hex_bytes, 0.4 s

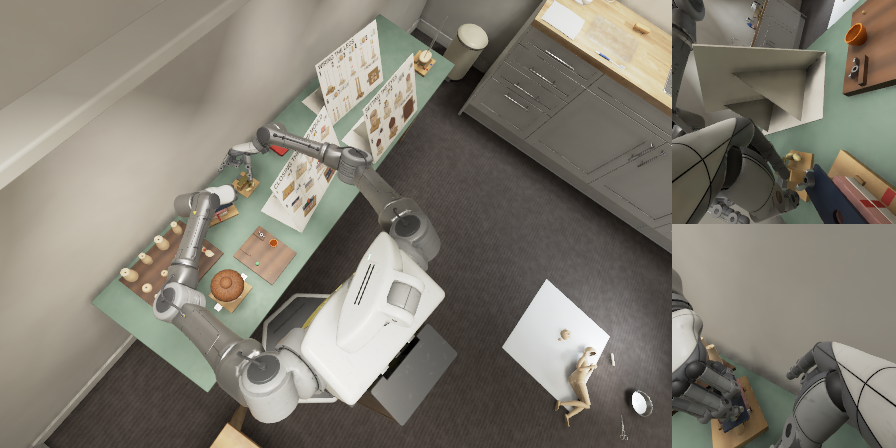R -157 1268 656, -16 79 -59, -96 0 27, 70, tips 9 -7 134, 17 111 135, 7 47 80, -11 43 71. L -186 1292 573, -12 87 48, -94 6 -34, 6, tips 16 -35 135, 17 -67 135, 6 -47 80, -11 -43 71. Base. Camera 2151, 18 92 35, 98 -19 0

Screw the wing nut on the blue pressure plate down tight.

8008008008008008005CC8058338067FA7D48078008008008008008007F380E7E98098307A6FB280C7CD7FF808832801800800800800800800800800800
